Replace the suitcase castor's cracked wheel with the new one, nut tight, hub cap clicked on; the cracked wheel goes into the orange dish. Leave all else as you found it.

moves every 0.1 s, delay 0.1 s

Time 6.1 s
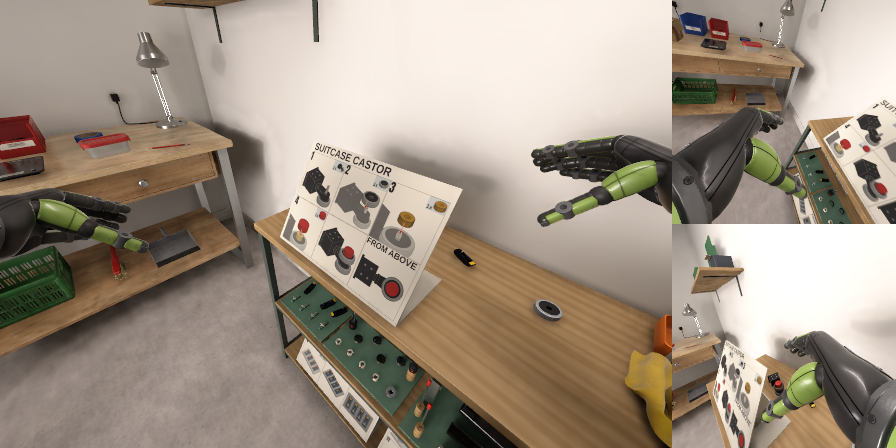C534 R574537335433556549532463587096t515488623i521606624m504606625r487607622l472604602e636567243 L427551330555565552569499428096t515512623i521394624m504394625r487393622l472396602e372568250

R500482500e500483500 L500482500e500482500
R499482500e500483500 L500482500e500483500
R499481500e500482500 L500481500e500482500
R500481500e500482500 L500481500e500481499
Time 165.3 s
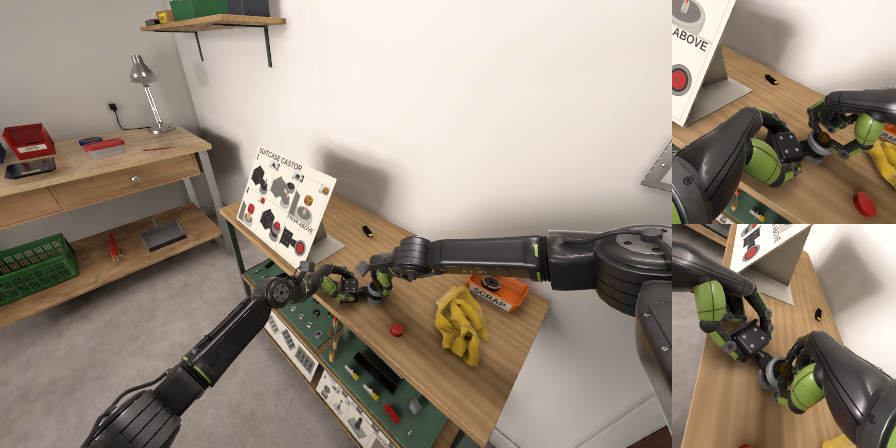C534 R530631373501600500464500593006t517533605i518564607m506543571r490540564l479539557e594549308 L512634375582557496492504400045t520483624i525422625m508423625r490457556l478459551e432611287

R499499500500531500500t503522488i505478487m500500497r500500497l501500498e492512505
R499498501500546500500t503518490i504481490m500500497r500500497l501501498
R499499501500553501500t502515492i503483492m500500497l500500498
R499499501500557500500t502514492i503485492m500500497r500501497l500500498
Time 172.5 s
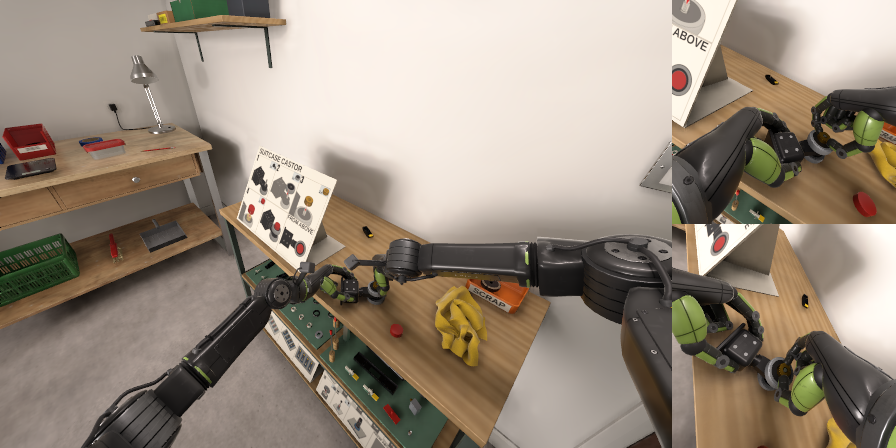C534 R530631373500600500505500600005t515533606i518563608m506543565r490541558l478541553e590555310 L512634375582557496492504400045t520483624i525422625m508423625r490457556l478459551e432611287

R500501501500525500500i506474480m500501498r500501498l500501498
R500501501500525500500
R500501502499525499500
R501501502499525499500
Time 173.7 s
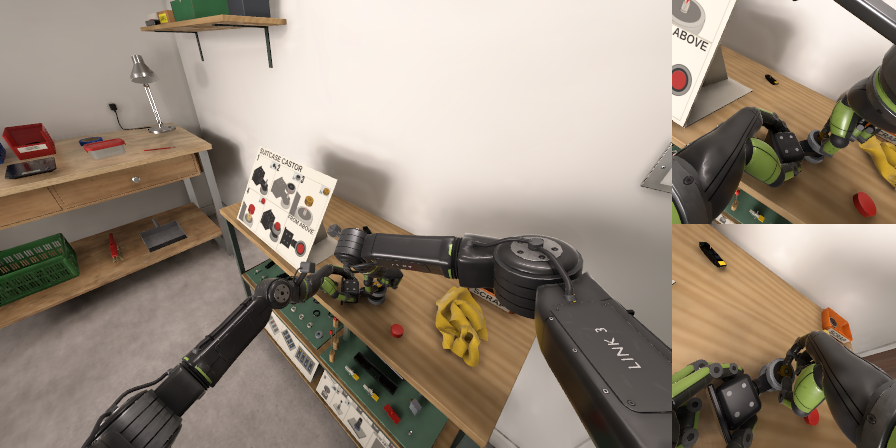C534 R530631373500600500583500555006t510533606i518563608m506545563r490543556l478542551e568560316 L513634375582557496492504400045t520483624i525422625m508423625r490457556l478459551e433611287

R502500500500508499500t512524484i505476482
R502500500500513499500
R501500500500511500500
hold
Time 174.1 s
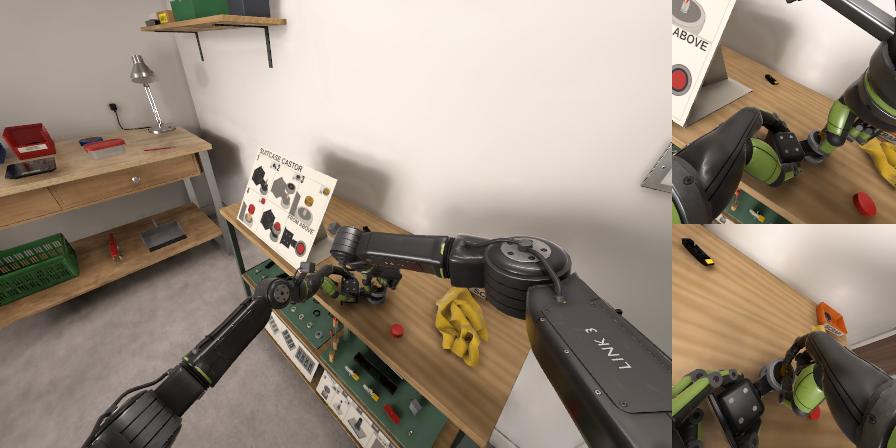C534 R530631373500600500588500547006t509533606i519562608m506545563r490543556l478542551e566561316 L513634375582557496492504400045t520483624i525422625m508423625r490457556l478459551e433611287

hold
R502500500499495500500t511519490i503481488
R502498500499490500500t504507497i501493496
R502489500500493500500t499499500i500501500
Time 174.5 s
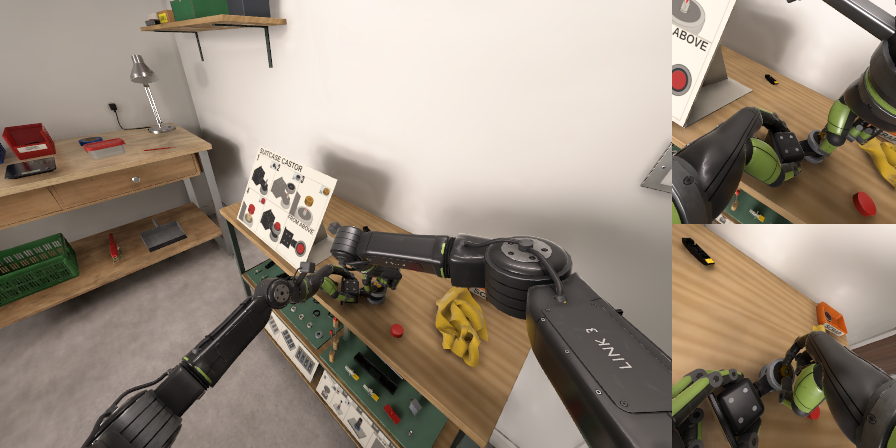C534 R530631373500600500586500550006t510533606i519562608m506545563r490543556l478542551e566561316 L513634375582557496492504400045t520483624i525422625m508423625r490457556l478459551e433611287

R503480497t498497501i500503500
R506480483500502500500t498495500i500506500
R510489467500504500500t503493500i499507500m500499505r500499504l500498504
R513497457500505500500t506495500i499504500m500500506r500499503l500499503
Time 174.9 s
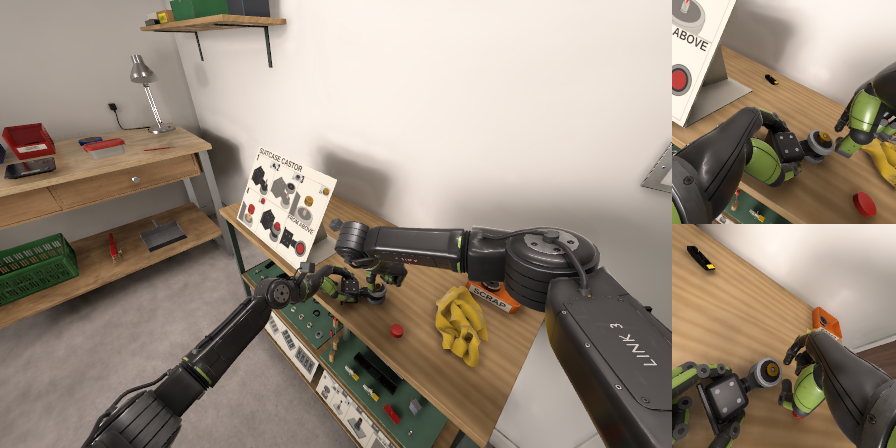C534 R532625368500600500585500552011t509529607i519566608m506545563r490543556l478542551e571557315 L512634375582557496492504400045t520483624i525422625m508423625r490457556l478459551e432611286

R514501455500505500500t506497500m500500506r500498507l501498506
R514508456499504500500t504499500i499500500m500500506r500499503l501500503
R513515460499504500500t502495500i499504500m500499505l500500503
R508522475m500499504r500500502l500500502
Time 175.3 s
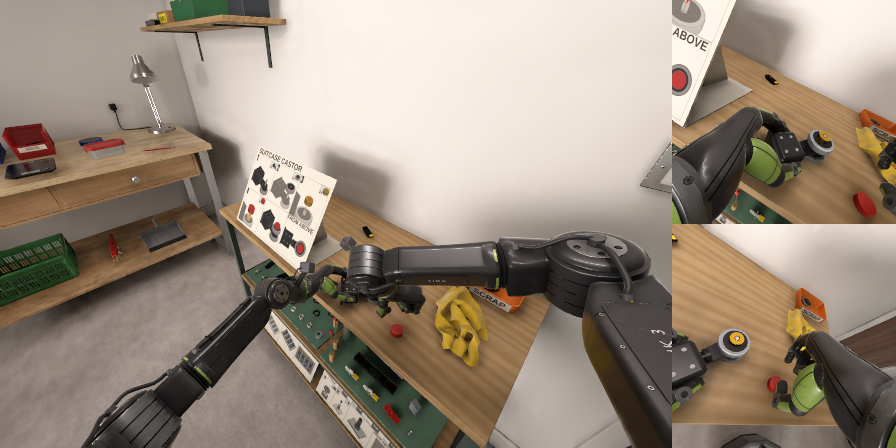C534 R538627350500600500588500547016t515525606i518569608m506544571r490541562l478540556e582556312 L512634375582557496492504400045t520483624i525422625m508423625r490457556l478459551e432611286

R503524490
R500516499
Rr500500502l501500501
Rr500500502
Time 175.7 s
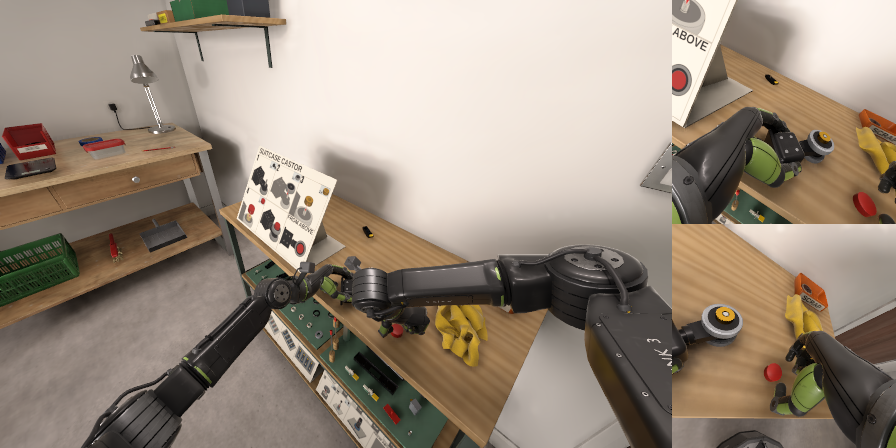C534 R539635345500600500589500545022t516521607i517573608m506544574r490541564l478540558e585561311 L512634375582557496492504400045t520483624i525422625m508423625r490457556l478459551e432611287

hold
R500501500r500500501l500499501
R500509502
R500517504
R500517503
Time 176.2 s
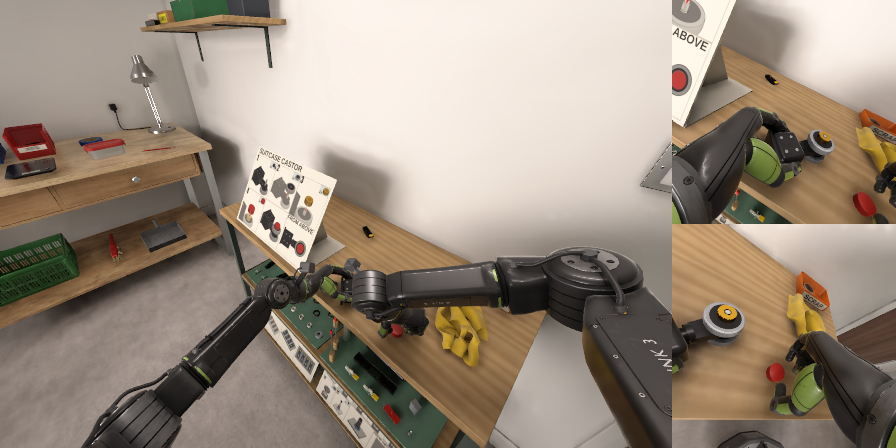C534 R539637346500600500589500545022t516521607i517573608m506544574r490540566l478539560e584562312 L512634375582557496492504400045t520483624i525422625m508423625r490457556l478459551e432611287

R500513500
R500506500
R500502500
hold
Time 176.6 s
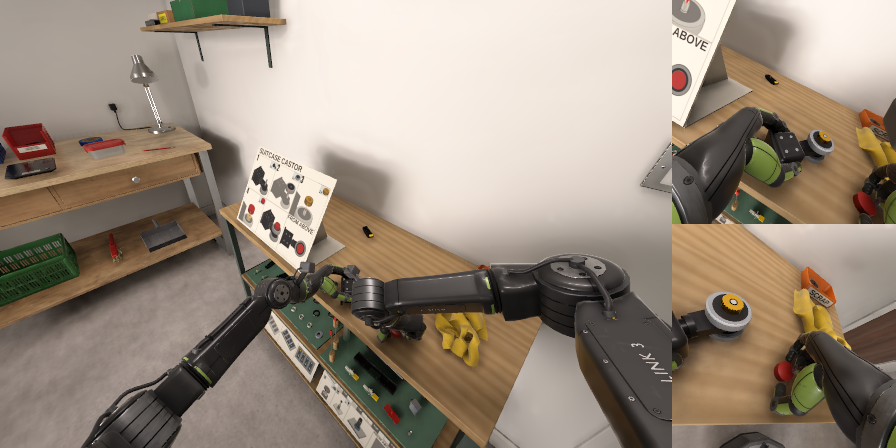C534 R539642347500600500589500545022t516521607i517573608m506544574r490540566l478539560e583565312 L512634375582557496492504400045t520483624i525422625m508423625r490457556l478459551e432611287

Rt501506500i500494500
Ri500498499
Rt501507498i501494497m500500498r500500499l501501498
Rt501507500i501495500m500500501r500500501l501500500
Rt500504500i500498501m500500501
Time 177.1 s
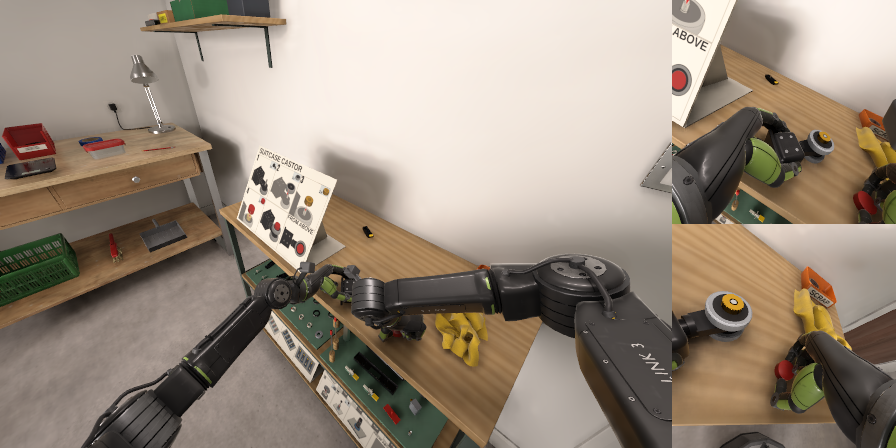C534 R539642347500600500589500545014t517527606i517569606m506544573r490540565l479539559e583565312 L512634375582557496492504400045t520483624i525422625m508423625r490457556l478459551e432611287

Rt500500499i500496499m499500500r500500499l500500499
Rt500506496i501490495m500500497r500500497l500500497
Rt501511495i503486493l501500497
R500498499i502488494m500500497r500500497l501501497
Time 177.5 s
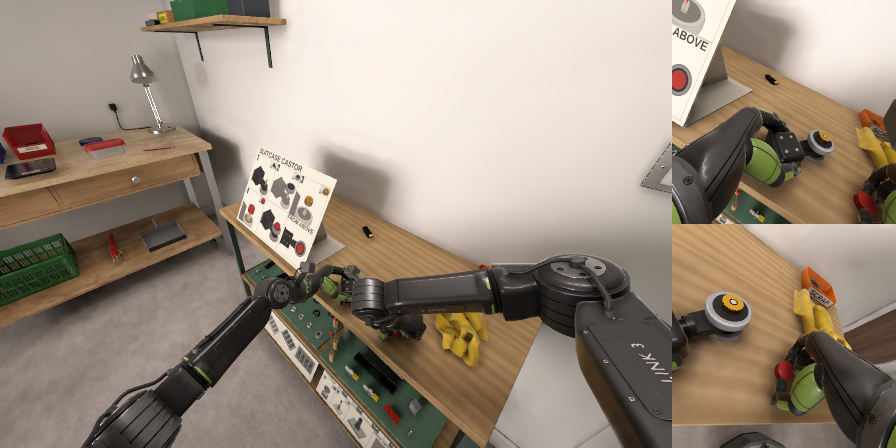C534 R539642347500600500589500545013t517527606i517567607m506544572r490540564l479539558e583565312 L512634375582557496492504400045t520483624i525422625m508423625r490457556l478459551e432611287

R500487499t502515494i503485494m500500497r500500497
R500474501m500500497l500500498
R498462505m500500497r500500497l500500498
R496458510m500500497l500500498
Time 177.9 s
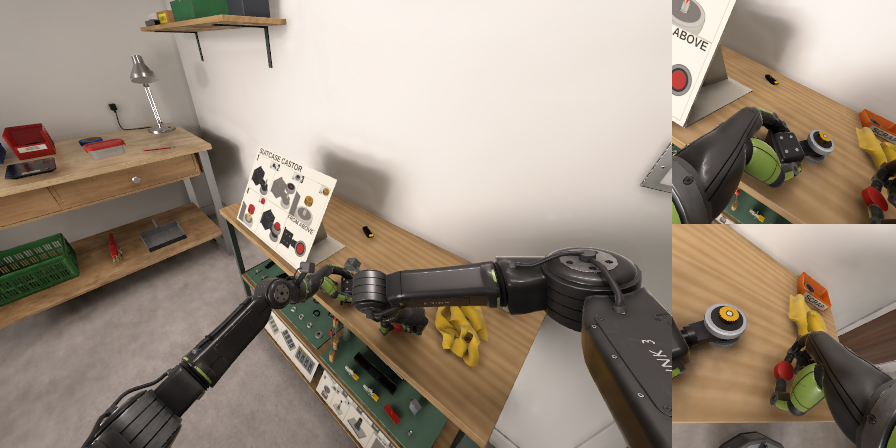C534 R539633347500600500589500545013t518527606i518566608m506544568r490540560l479540555e584560312 L512634375582557496492504400045t520483624i525422625m508423625r490457556l478459551e432611287

R491469524
R487485539m500500497r500501498l500501498
R484496547
R484500546
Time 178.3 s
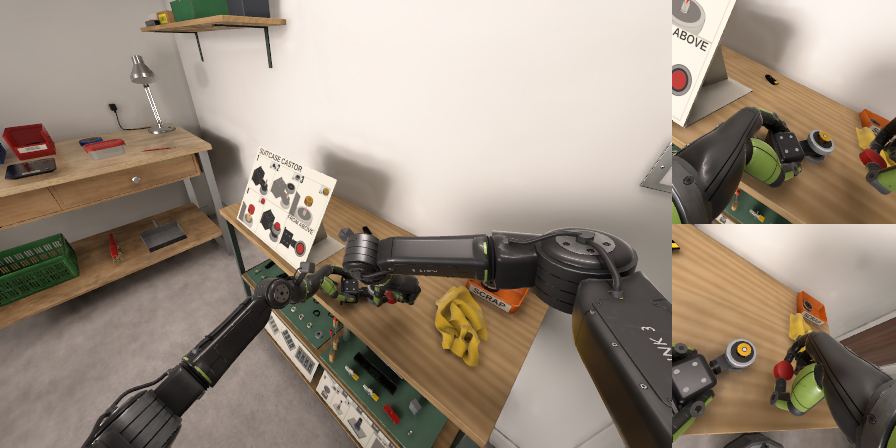C534 R535624359500600499589500545013t518527606i518566608m506544565r490541558l478540553e579556314 L512634375582557496492504400045t520483624i525422625m508423625r490457556l478459551e432611287

R488505535t500515494m500501498r500501498l500501499
R493508523
R497506511
Ri502485492r499502499
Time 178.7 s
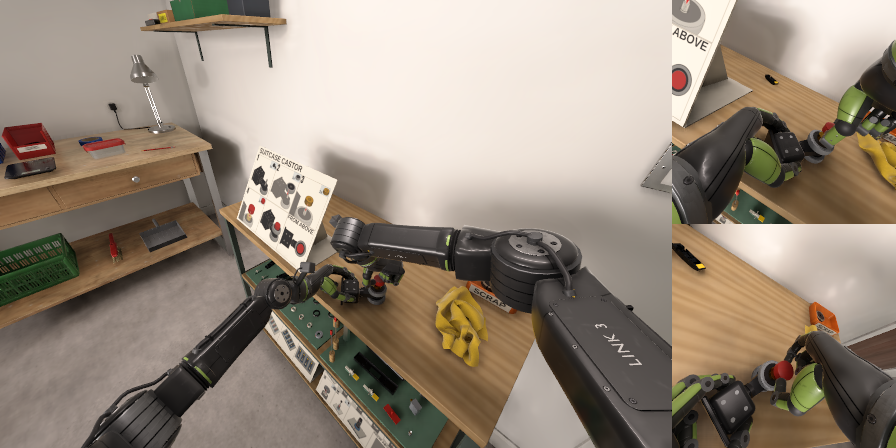C534 R530626372500600499589500545013t518527606i518567608m506545563r490542556l478542551e567558316 L512634375582557496492504400045t520483624i525422625m508423625r490457556l478459551e432611286

hold
hold
R501502498
R501505497
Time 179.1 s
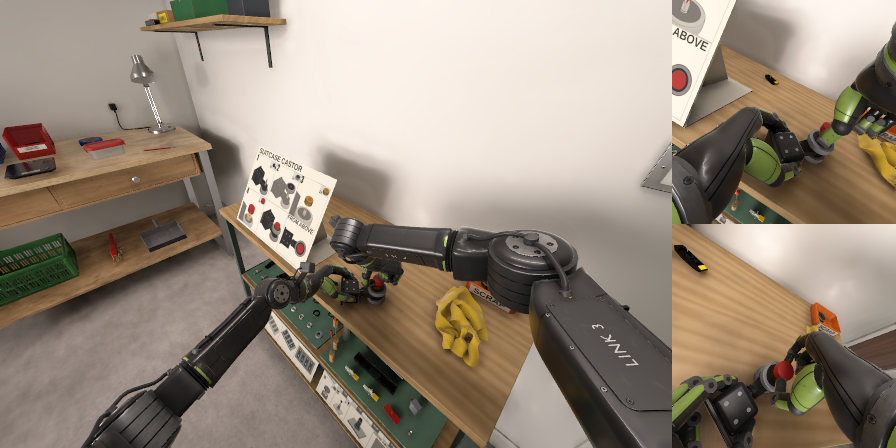C534 R530627373500600500589500545013t518527606i518566608m506545563r489543556l478542551e566558316 L512634375582557496492504400045t520483624i525422625m508423625r490457556l478459551e432611286

R500507498
R500506499
R500506500
R500507500
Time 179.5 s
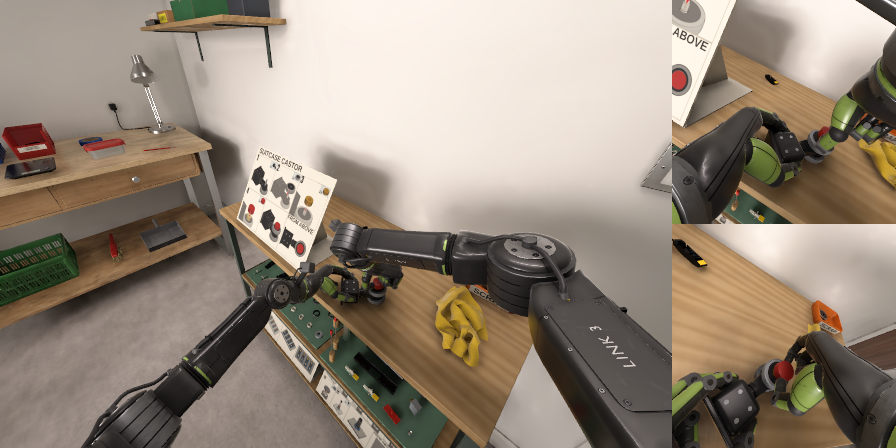C534 R530629372500600500589500545013t518527606i518566608m506545563r489543556l478542551e566560316 L512634375582557496492504400045t520483624i525422625m508423625r490457556l478459551e432611286

R500506500
R501504499
R501505499
R501506499
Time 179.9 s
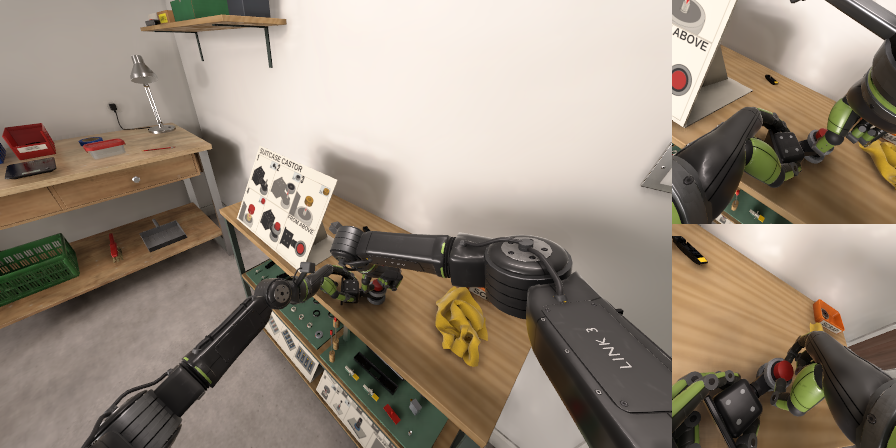C534 R530631372500600500589500545013t518527606i518566607m506545563r489543556l478542551e566561316 L512635375582557496492504400045t520483624i525422625m508423625r490457556l478459551e432611287

R501506499
hold
hold
R501502499t500508497i501492497 L499512496
R500500499t500500501i500499500 L499509496t501457485i497523495m498522493
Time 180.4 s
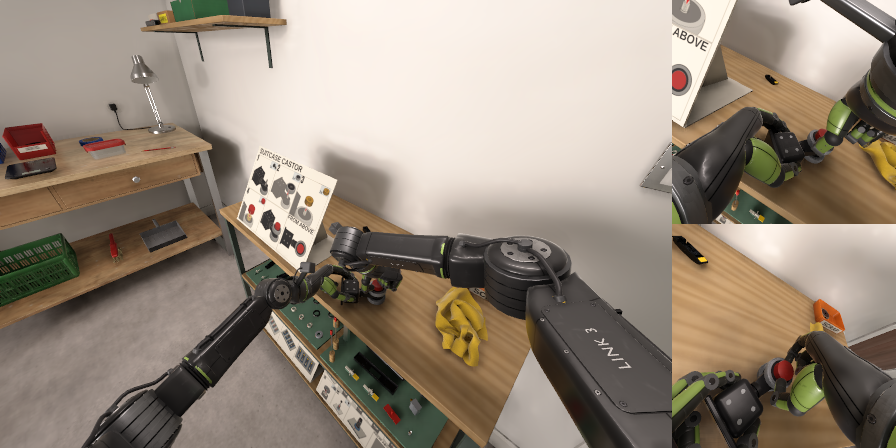C534 R530631373500600500589499545014t518527606i518566607m506545563r489543556l478542551e566561316 L513635375582557496492504400045t520483624i525422625m508423625r490457556l478459551e433611287

R500499499t500498500i500502500 L499507496t500484497i499508499m499508498
R500497499t500495500i500504500 L499505496t500501500i500499500m500499500
R501487498t499491500i499510500m500499503r500499502l500499501 Lt500503500i500497500m500497500
R501475496501500500500t496489500i498510500m500500506r501496503l500500503 Lt500505500i500496500m500496500
